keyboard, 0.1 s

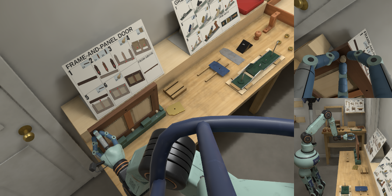R -273 803 385, -63 0 78, 67 -50 55, 20, tips 0 -18 146, 15 9 146, -16 9 147. Base. Camera 1890, -8 82 56, 100 10 0

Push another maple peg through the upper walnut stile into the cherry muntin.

> d2 f1 s3
